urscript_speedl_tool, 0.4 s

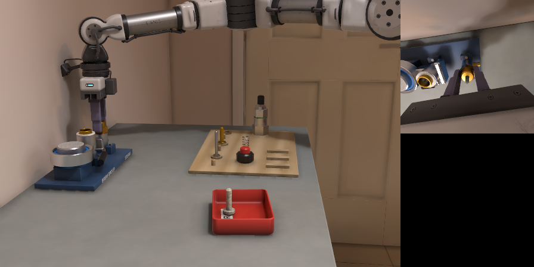R -249 276 1126, 0 100 -1, 7 1 100, 31. Base. Camera 360, 0 26 97, 100 2 0

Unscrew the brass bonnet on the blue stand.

speedl(in_tool([0.001, 0.001, -0.001, 0.00, 0.00, -0.05]), a=5)
rq_move(160)
set_base([0.000, 0.000, 0.000])
